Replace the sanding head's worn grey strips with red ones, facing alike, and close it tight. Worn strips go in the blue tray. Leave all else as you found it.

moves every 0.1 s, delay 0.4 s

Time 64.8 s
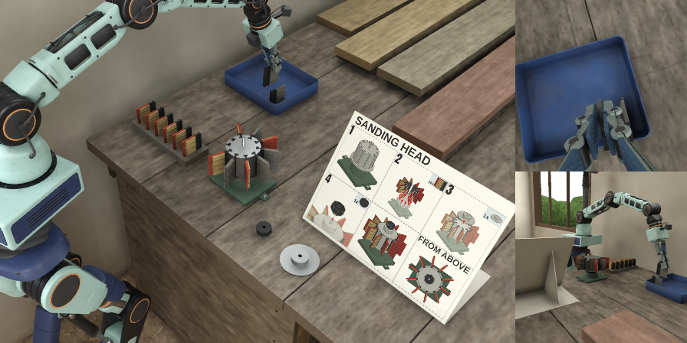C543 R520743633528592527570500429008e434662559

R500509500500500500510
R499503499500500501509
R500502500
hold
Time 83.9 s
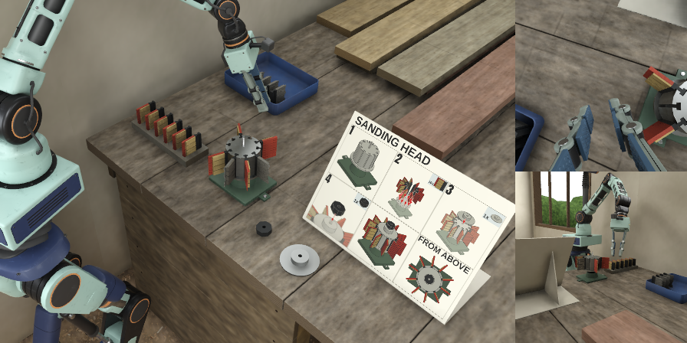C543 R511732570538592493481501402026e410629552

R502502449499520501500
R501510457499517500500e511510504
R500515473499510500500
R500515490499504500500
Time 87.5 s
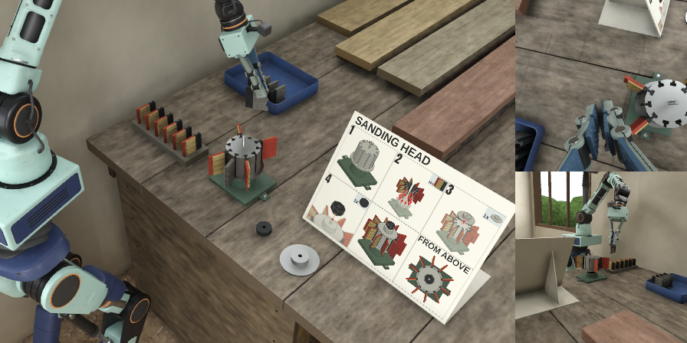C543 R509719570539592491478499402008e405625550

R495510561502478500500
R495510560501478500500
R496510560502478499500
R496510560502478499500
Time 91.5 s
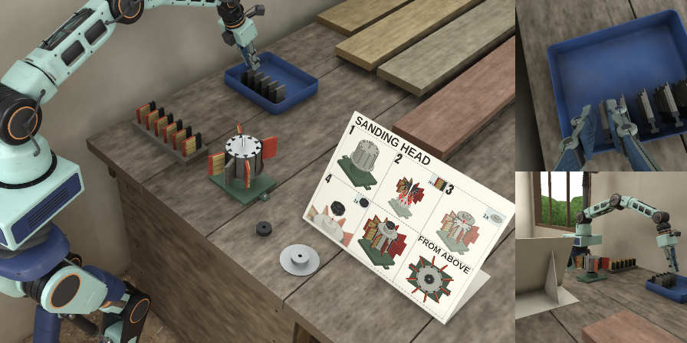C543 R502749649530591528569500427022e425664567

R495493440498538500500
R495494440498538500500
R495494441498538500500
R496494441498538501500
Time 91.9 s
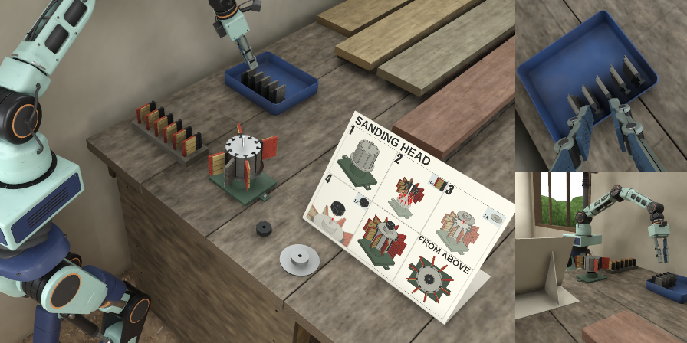C543 R501737631538591515536500407026e414649566

R495494440498538501500
R495494440498538501500
R494494441498538500500
R494494441498538500500
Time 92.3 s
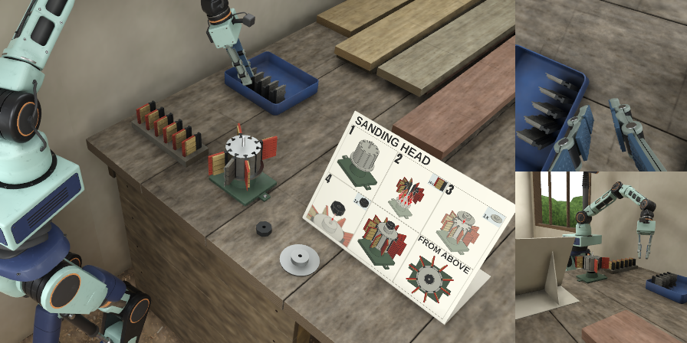C543 R499734606540591493481501402026e403642567

R494493441498538501500
R495493441499538501500
R495494441499537501500e514505498
R495494442499537501500
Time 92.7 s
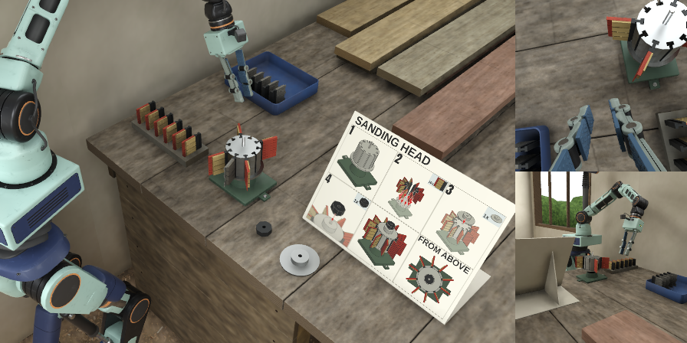C543 R497732580530592474432501427026e400641567

R495494442499537500500
R495495443499536500500
R494497446499535501500
R495505453499530501500
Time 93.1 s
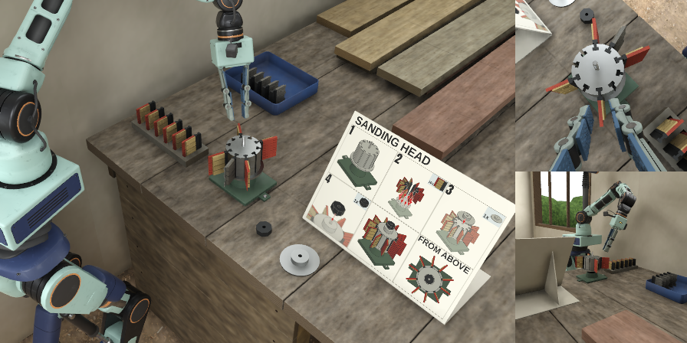C543 R495729555510592462403500474026e404641566

R496514462500524500500
R498517479500514500500
R499516492
R500510499499501500500
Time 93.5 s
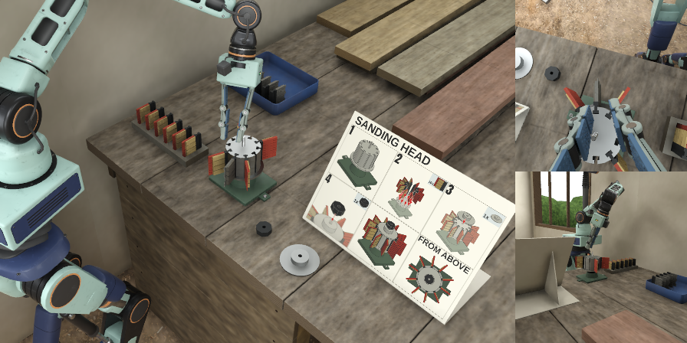C543 R492727530489592463404500528026e414642562

hold
hold
hold
R499507500
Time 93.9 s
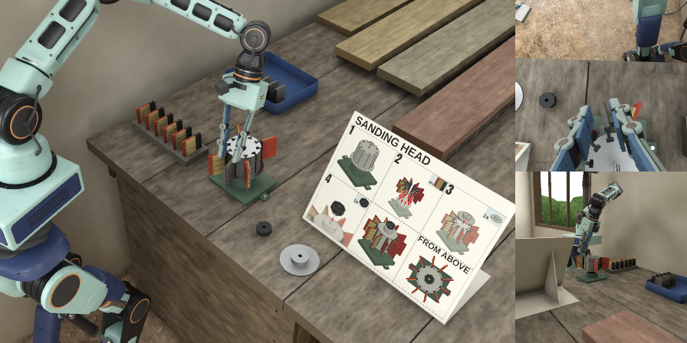C543 R492734522483592465410500544026e421646560

R499514500
R500519500
R500520500500500500474
R500515500
R500508500
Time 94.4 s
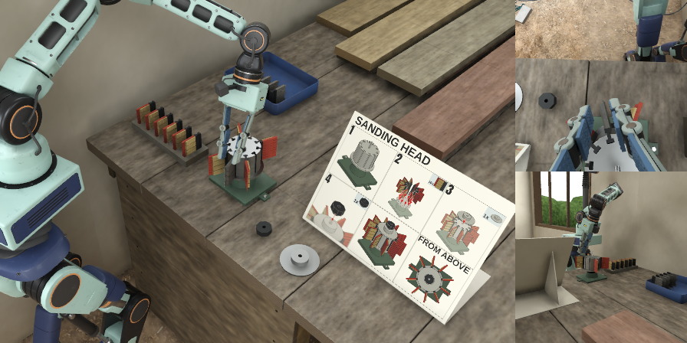C543 R491735522483592465410500544026e421647560

hold
hold
hold
hold
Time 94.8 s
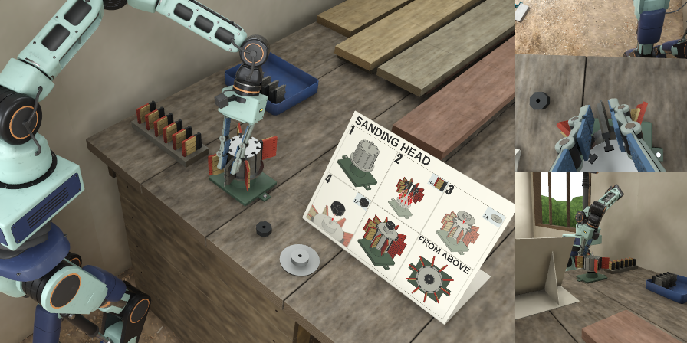C543 R491743522482592465410500544020e423650561

hold
hold
hold
R499500499
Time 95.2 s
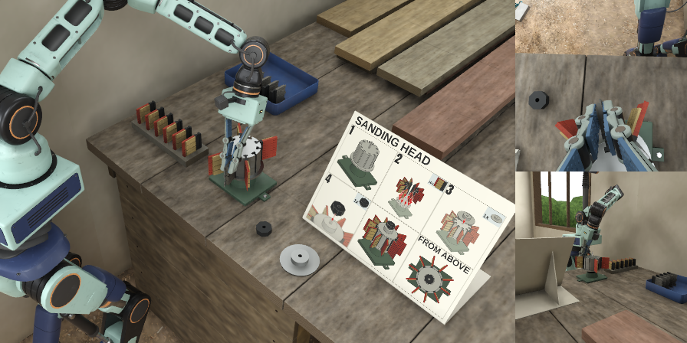C543 R491744522483592465410500544008e423650561

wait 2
R499493499
R500484499
R500472499
R500465500
R500462500e492485495
R500462502500498500500e492487496
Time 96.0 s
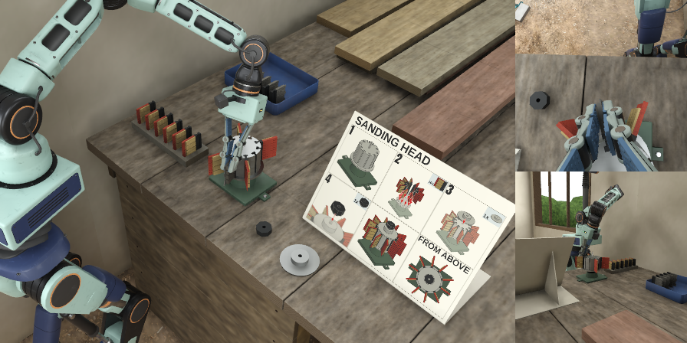C543 R491742522483592464410500544008e423650561

R501462512500493500500
R502464524500485500500
R503477541500475500500
R503491553500468501500
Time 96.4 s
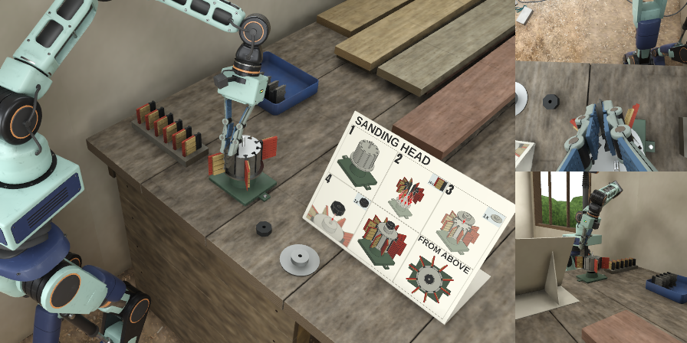C543 R491727522483592465410500544008e420644559

R503502560499464500500
R503507560500464500500
R502509559500464500500
R503510559501464500500
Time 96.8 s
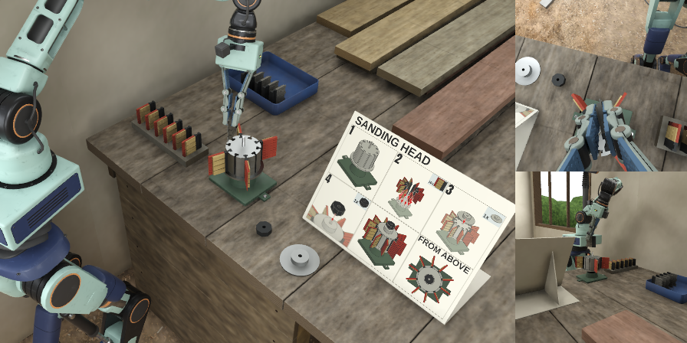C543 R492715535493592462402500518008e412638559

R503510560501464499500
R503509559501464499500
R503509560501463500500
R503509560502463500500e494502504
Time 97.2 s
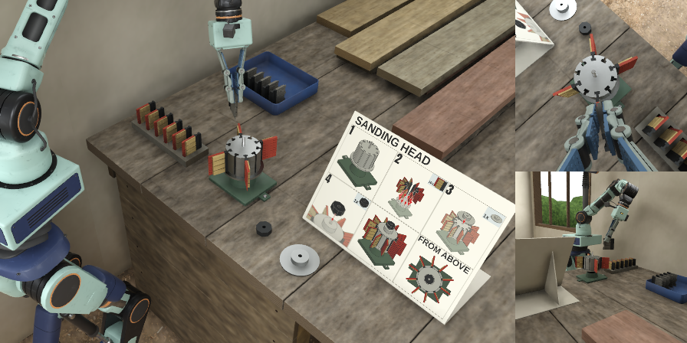C543 R493718561514591462407499464008e403637564

R503509560502464500500e497503503
R503509560502464499500
R504509559502464499500
R503509561502463500500
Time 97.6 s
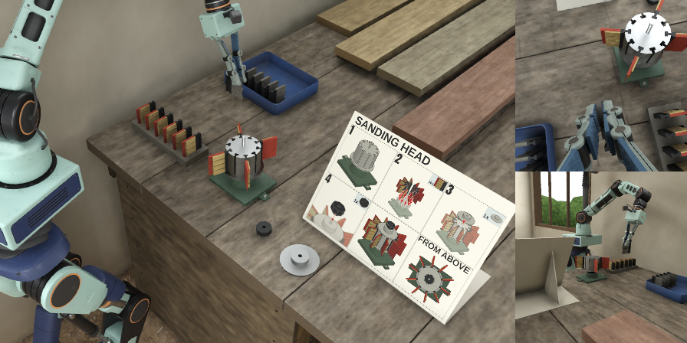C543 R494721588532591475439499420008e398638566

R503509560502463500500
R503509560502463500500
R503509560502464500500
R503510559502464500500
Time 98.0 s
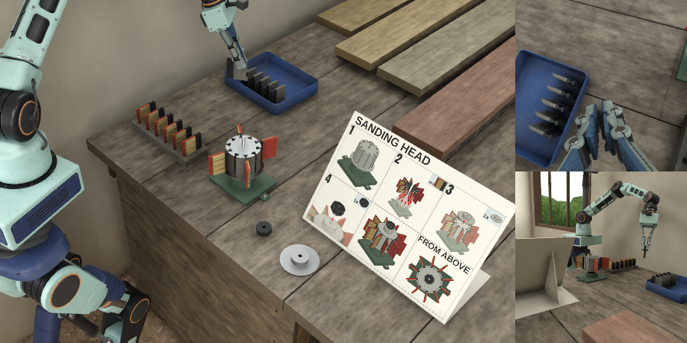C543 R495725614541591495489499401008e398640567

R504514551503468500500
R503517541503474500500
R503518525502484500500
R502516512501492500500
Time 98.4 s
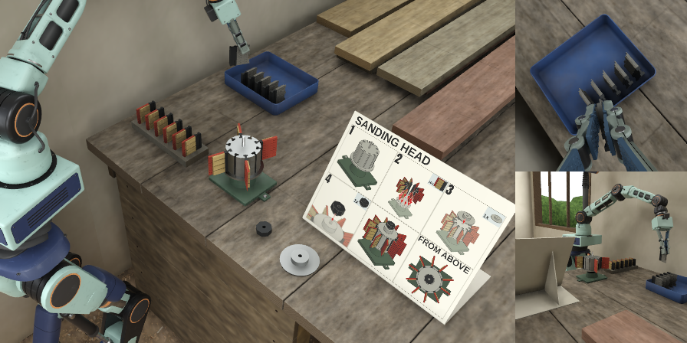C543 R496729640537591516542499409008e408647568

R501509504
R501503500
hold
hold
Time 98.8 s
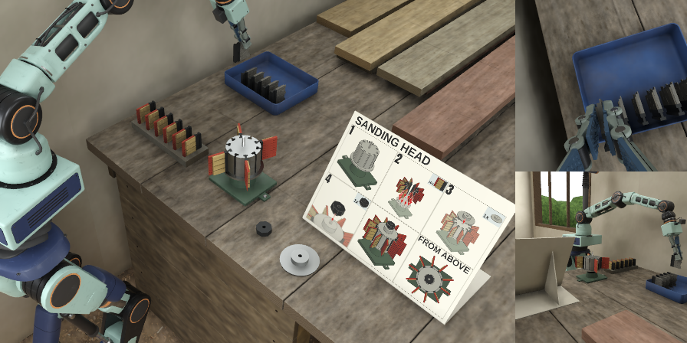C543 R496736656530591528569499428008e419660569

R500508499
R500518499
R500530499
R500536500
R500535500501501500500
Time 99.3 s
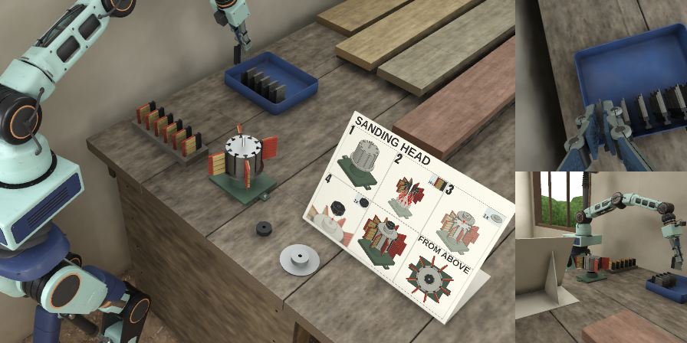C543 R496738656530591529570500429008e420662569

R500529500
R500517500
R500508499500500500510
R500501499500500500509
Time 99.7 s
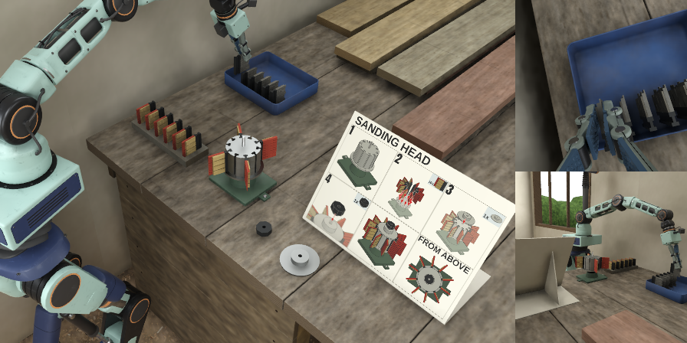C543 R496749656530591529570499429008e421666571

R500499500
hold
hold
hold
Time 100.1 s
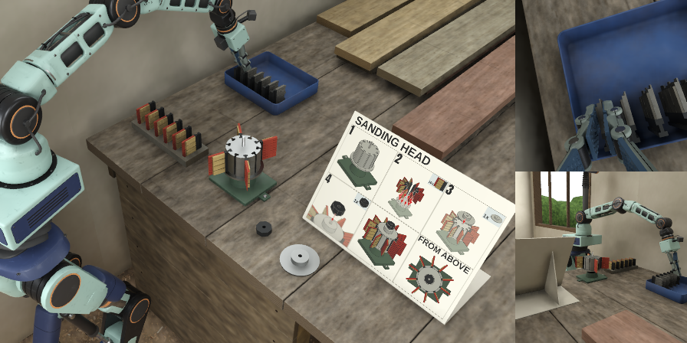C543 R496757656530591529570500428010e422670571

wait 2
R500496500
R500491500
R500482500
R499475498499501500509
R496470489498510501500
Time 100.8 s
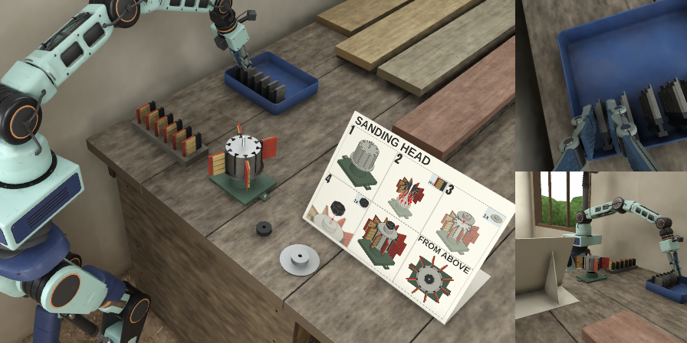C543 R496757656530591529570500428017e422670571

R492469479498521502500
R486479464497534504500
R482491452496545506500
R480498446496551507500e472490508
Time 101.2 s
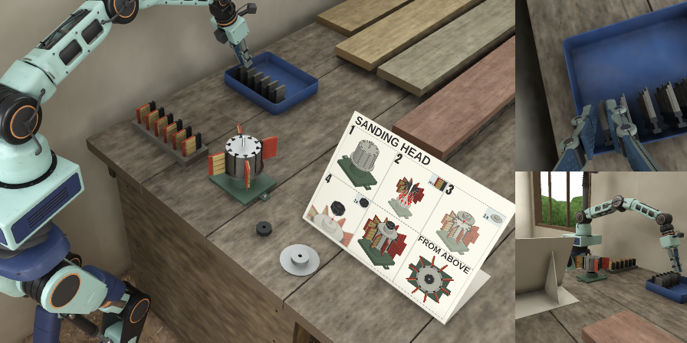C543 R496750656530591529569500428017e421666571

R479500445497552508500e478494506
R479501445498552508500
R480501446500551507500
R479501447501552507500
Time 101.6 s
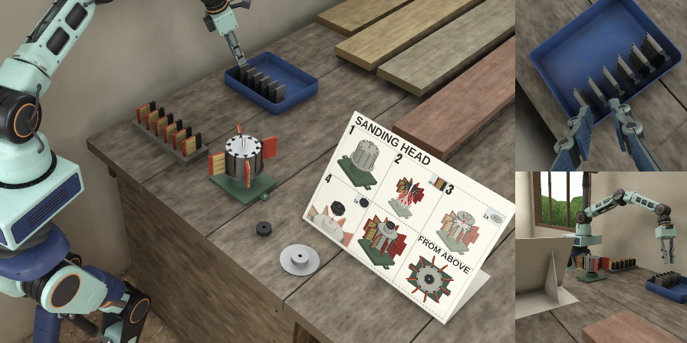C543 R491741641534593512529501404026e410655572

R478500447502552506500
R479500447503552505500
R479500448505552504500
R480500447505552503500e488479488
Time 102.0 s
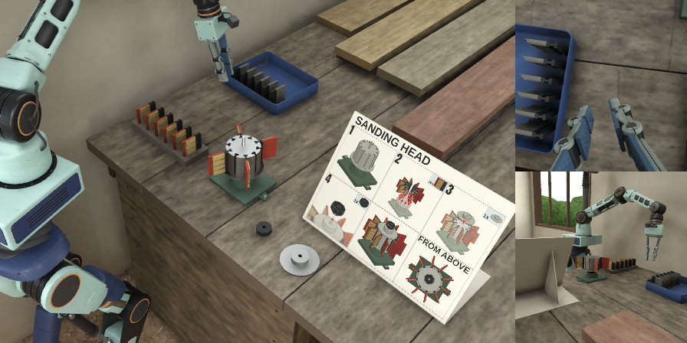C543 R483741618523597490455501411026e402650572

R480500448505551501500e486479488
R480500449505551500500e484478487
R482500450505549499500e484480487
R484505456504543498500
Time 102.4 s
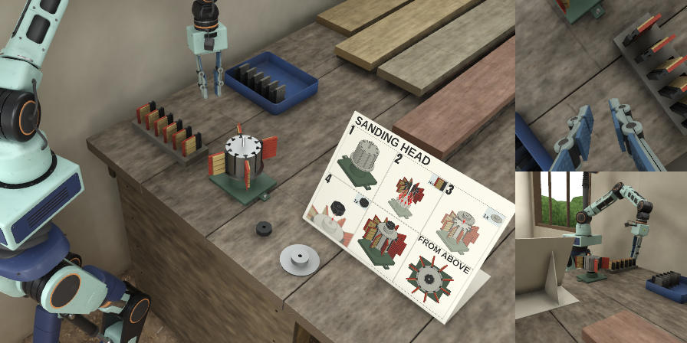C543 R474741595506599487405501468026e398641568

R487511464502535498500
R493515479500521499500
R498516492500508499500
R499511498
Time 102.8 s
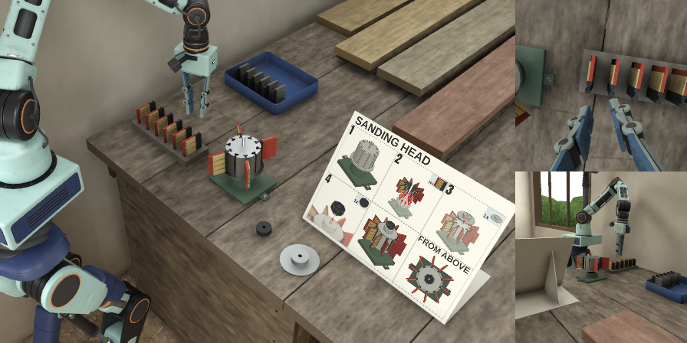C543 R466742572498600497409500542026e391631562

hold
hold
hold
hold
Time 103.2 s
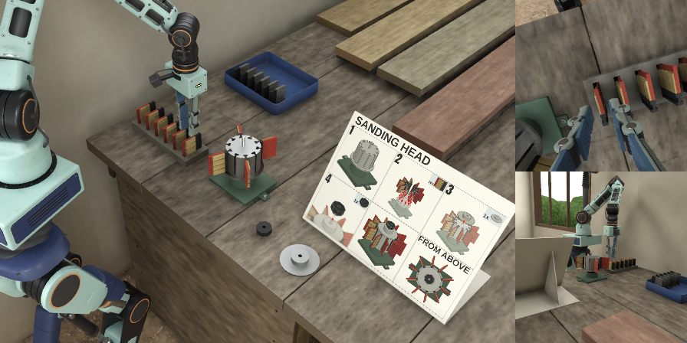C543 R462748562500600501430500571026e390630561

hold
R500508499500499501500
R501516498500498501500
R501521498500498500500
R500521499500499500474
